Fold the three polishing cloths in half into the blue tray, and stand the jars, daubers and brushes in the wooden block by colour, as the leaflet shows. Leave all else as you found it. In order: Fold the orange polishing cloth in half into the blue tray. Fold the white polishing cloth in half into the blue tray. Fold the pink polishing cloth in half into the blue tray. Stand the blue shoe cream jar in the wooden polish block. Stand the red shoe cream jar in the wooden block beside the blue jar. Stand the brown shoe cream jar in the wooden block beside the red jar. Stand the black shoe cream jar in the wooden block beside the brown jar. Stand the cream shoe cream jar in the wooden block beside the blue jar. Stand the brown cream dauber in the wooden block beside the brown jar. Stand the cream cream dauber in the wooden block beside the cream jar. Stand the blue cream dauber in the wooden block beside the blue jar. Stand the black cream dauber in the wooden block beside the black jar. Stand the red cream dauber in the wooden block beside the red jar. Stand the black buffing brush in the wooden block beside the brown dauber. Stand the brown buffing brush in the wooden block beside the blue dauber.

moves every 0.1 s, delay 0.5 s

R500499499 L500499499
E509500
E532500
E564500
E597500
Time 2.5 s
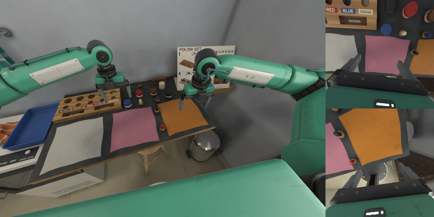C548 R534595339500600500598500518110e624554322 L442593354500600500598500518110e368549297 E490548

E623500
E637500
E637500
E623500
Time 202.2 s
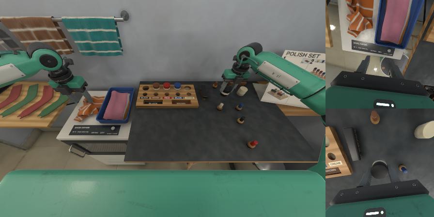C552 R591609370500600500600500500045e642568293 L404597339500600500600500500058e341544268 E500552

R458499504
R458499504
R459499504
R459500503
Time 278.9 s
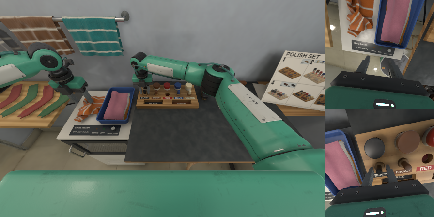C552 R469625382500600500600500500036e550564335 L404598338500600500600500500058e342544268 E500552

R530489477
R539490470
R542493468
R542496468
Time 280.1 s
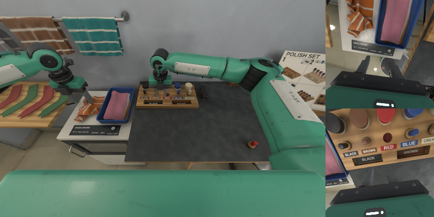C552 R497612361500600501600500500036e587558333 L404598338500600500600500500058e342544268 E500552

R544500475
R543500476
R543499476
R543499476
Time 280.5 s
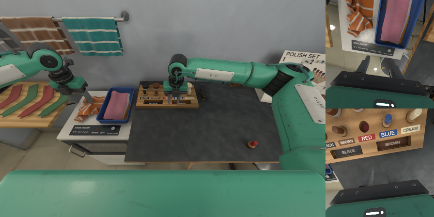C552 R515613350500600501600500500036e605558325 L404598338500600500600500500058e342544268 E500552

R543500476
R542500476e534495461
R541500477
R540499477
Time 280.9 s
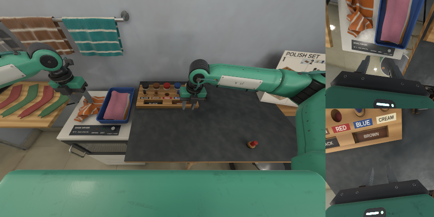C552 R534613339500600501600500500036e624559314 L404598339500600500600500500058e341544268 E500552

R540499478
R538499478
R536500479
R536500480
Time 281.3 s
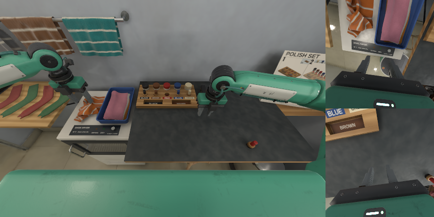C552 R550613330500600501600500500036e640558297 L404598339500600500600500500058e341544268 E500552

R535500480
R533500480
R530500481
R528499482
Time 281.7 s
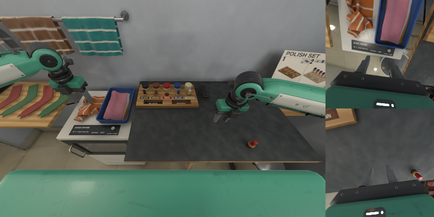C552 R569612320500600500600500500036e652557277 L404597339500600500600500500058e341544269 E500552

R528501482
R527503482
R526504482
R524505483
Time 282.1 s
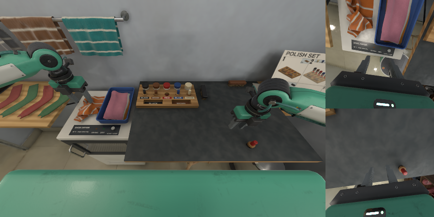C552 R584613311500600500600500500036e659556255 L404597339500600500600500500058e341544269 E500552

R520505486
R515504490
R508502494
hold
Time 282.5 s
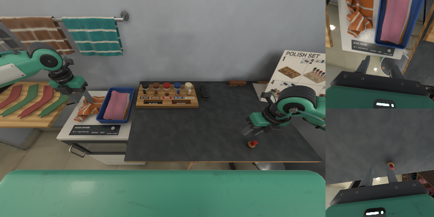C552 R597613304500600500600500500036e660555236 L404597339500600500600500500058e341544269 E500552

hold
hold
hold
hold
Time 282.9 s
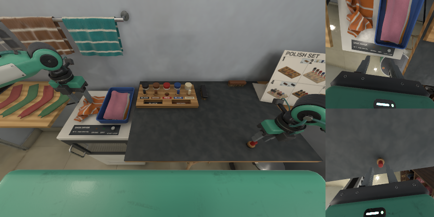C551 R605616299500600500600500500036e659553223 L404597339500600500600500500058e341544269 E500552

R499499499
hold
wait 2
R499503499
R499506499
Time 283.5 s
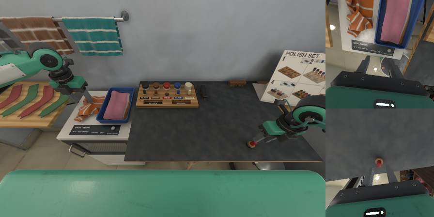C551 R606616298500600500600500500036e659553222 L404597339500600500600500500058e341544269 E500552

R499508499
R500509499
R500511499
R499511499
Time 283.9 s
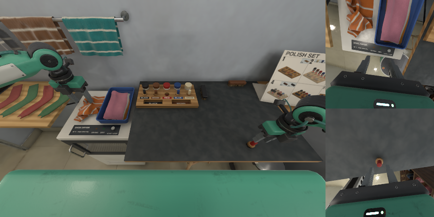C551 R606616298500600500600500500036e659553222 L404597339500600500600500500058e341544269 E500552

R499510499
R499509499
R500508499
R500505499
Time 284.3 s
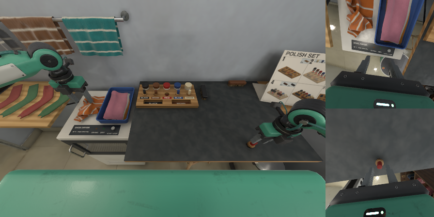C551 R606620298500600500600500500036e659553223 L404597339500600500600500500058e341544269 E500552

R499502499
hold
hold
hold
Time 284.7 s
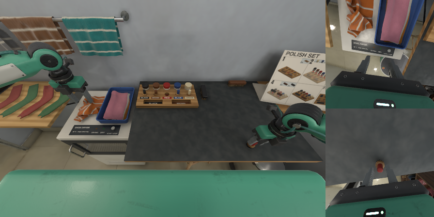C551 R605625298500600500600500500036e660553224 L404597339500600500600500500058e341544269 E500552

R500500499500500500492
hold
R500499499500500500492
R500499499500500500492
R500499499500500500492
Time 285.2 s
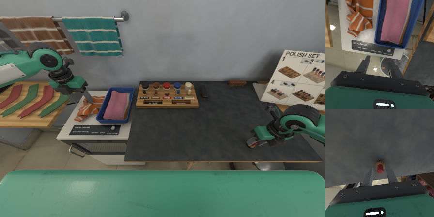C551 R605626298500600500600500500036e660553224 L404597339500600500600500500058e341544269 E500552

R500499499500500500492
R500499499500500500492
hold
R500500499500500500493
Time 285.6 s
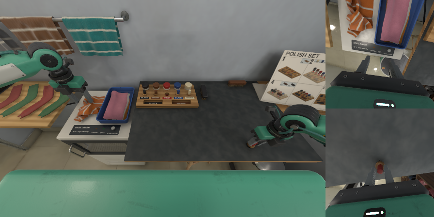C551 R605626298500600500600500500020e660553225 L404597339500600500600500500058e341544269 E500552

hold
R500499499
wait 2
R498495500
R497490501
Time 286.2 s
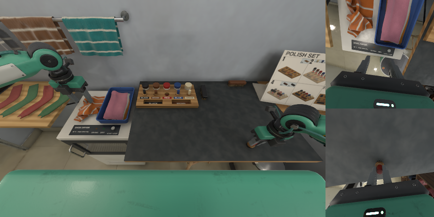C551 R605626298500600500600500500016e660553225 L404597339500600500600500500058e341544269 E500552

R495488502
R493489503
R488492506
R482495510
R475496515
R469497519
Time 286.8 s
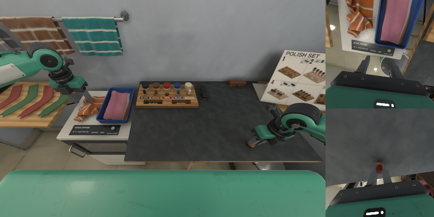C551 R605624298500600500600500500016e660553225 L404597339500600500600500500058e341544269 E500552

R465497522e497507556
R463497523e493503559
R463497522
R465498521
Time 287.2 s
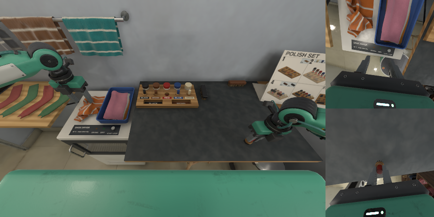C551 R599621301500600500600500500016e660554232 L404597339500600501600500500058e341544269 E500552

R467498520
R469497519
R470497518
R470498518
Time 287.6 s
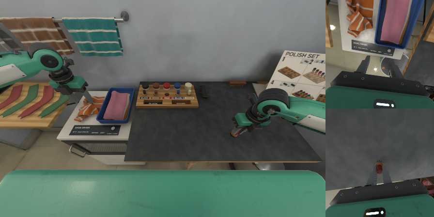C552 R585620310500600500600500500016e659557255 L404598339500600500600500500058e341544269 E500552

R469498519
R470498519e476500537
R470498519e475499535
R470498519e474501533
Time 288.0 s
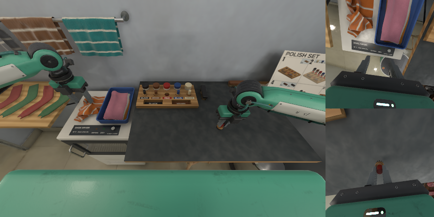C552 R572619319500600500600500500016e652559277 L404598339500600500600500500058e341544269 E500552

R470498519e473502531
R471498519e472500529
R471498520
R472498520
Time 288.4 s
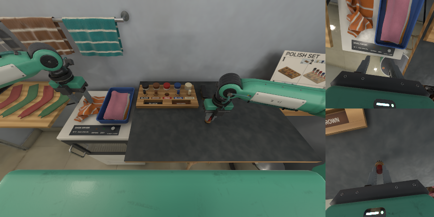C552 R557619328500600499600500500016e643560293 L404598339500600500600500500058e341544269 E500552

R472498520
R473498521
R473498522
R474499523
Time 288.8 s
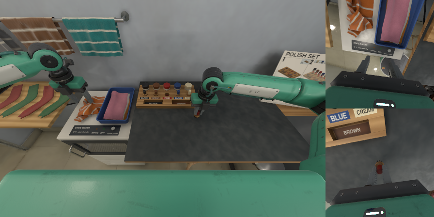C552 R545618336500600499600500500016e631560307 L404598339500600500600500500058e341544269 E500552

R473499524
R472498526
R473498527
R475499527
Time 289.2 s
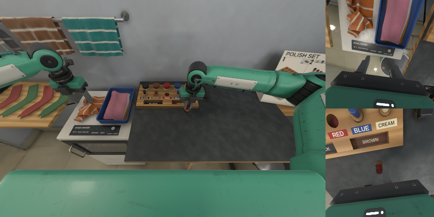C552 R531617347500600499600500500016e619560317 L404598339500600500600500500058e341544268 E500552

R479499526
R484498524
R489499523
R493500522
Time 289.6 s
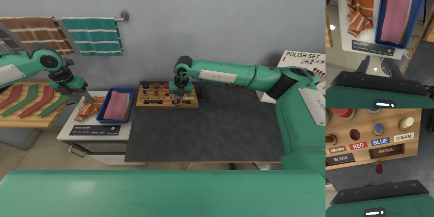C552 R519617358500600499600500500016e606561325 L404598339500600500600500500058e342544268 E500552

R495500520
R496500518
R498501515
R499500511501500500500
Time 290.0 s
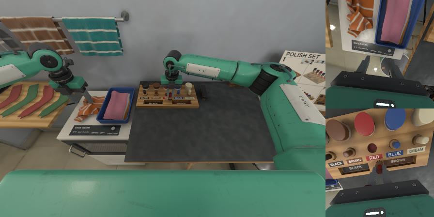C552 R509617369500600499600500500016e593561330 L404598338500600500600500500058e342544268 E500552

R500500506
hold
hold
hold
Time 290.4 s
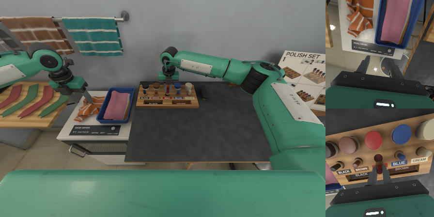C552 R506617378500600499600500500016e587561332 L404598338500600500600500500058e342544268 E500552

hold
hold
hold
R502499499
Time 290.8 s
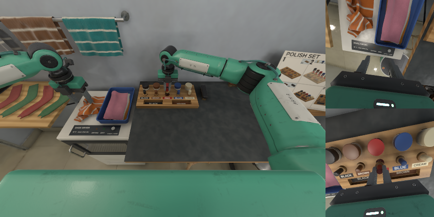C552 R505618382500600500600500500016e585561333 L404598338500600500600500500058e342544268 E500552

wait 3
R501500498
R501502498
R501504499
R502505499
R501505499
R501505499
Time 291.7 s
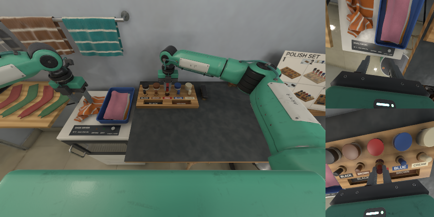C552 R506618382500600500600500500016e585561333 L404598338500600500600500500058e342544268 E500552

R501505499
R501506498
R501506498
R501505499
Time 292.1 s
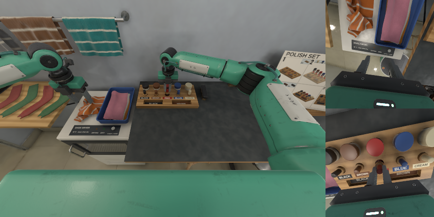C552 R506620382500600500600500500016e585562333 L404598338500600500600500500058e342544268 E500552

R501504499
R501503499
R501502499
hold
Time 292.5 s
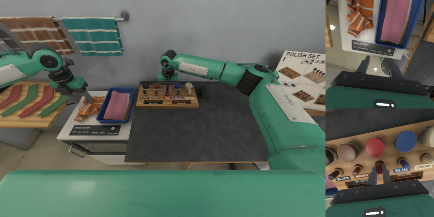C552 R506623382500600500600500500016e585563333 L404598338500600500600500500058e342544268 E500552

hold
R501501499500500500520
hold
R501501499
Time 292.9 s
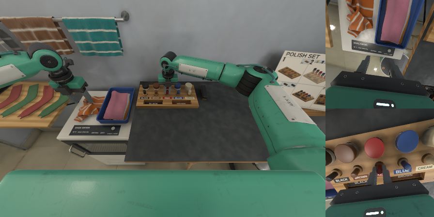C552 R506624382500600500600500500016e585564333 L404598338500600500600500500058e342544268 E500552

hold
hold
hold
hold
R501493499
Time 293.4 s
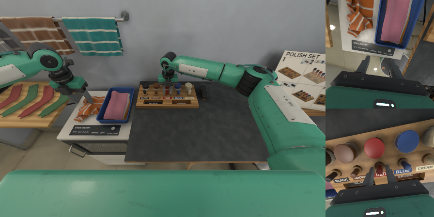C552 R506625382500600500600500500036e585564333 L404598338500600500600500500058e342544268 E500552

R501486499
R501481499
R503481499
R512482500
R525484501500501500504
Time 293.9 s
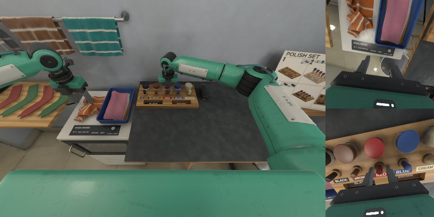C552 R506625382500600500600500500036e585564333 L404598338500600500600500500058e342544268 E500552

R539487502
R548491503500502500500
R550495503500502500503
R549498503500502500505
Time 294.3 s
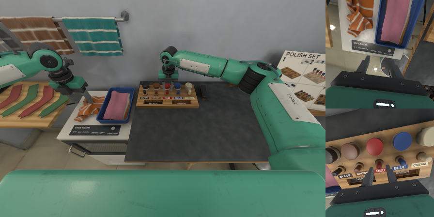C552 R507617382500600500600500500036e586561333 L404598338500600500600500500058e342544268 E500552

R547500504500503500500
R547500505500503500500
R546499504500502500500
R543499503500502500503e521498487
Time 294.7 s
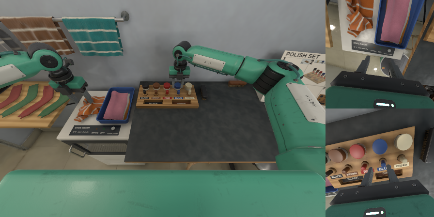C552 R524613384500600500600500498043e597558329 L404598338500600500600500500058e342544268 E500552

R537501503500502500500e517497489
R533502503
R530505503500501499500
R528507503
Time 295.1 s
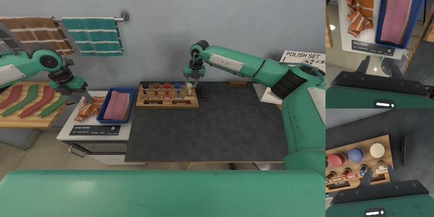C552 R544613386500600500600500494045e611558322 L404598338500600500600500500058e342544268 E500552

R523509501500501500500
R517507501
R509503501500501500500
hold
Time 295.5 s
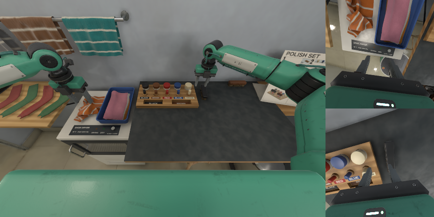C552 R560613387500600500600500492048e620557317 L404597338500600500600500500058e341544268 E500552

hold
hold
R500503498
R501507498
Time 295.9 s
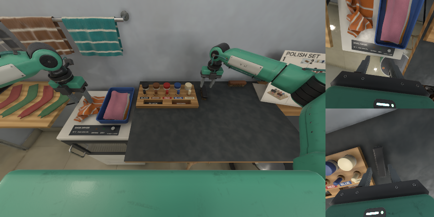C552 R568617389500600500600500491048e624559313 L404597338500600500600500500058e341544268 E500552

R501510499
R501511499
R500512499
R500513499
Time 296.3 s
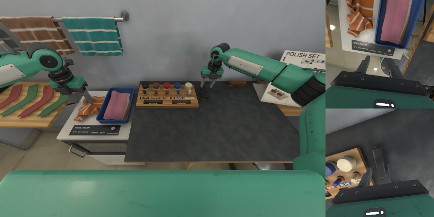C552 R569617389500600500599500490048e624559313 L404597338500600500600500500058e341544268 E500552

R500513499
R500512498
R500509498
R500506499
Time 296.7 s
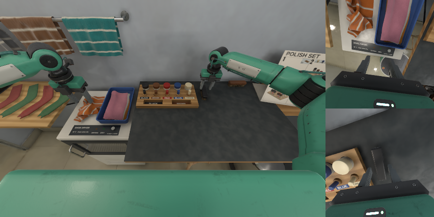C552 R569621389500600500599500490048e624561313 L404597338500600500600500500058e341544268 E500552

hold
R501500499
hold
hold
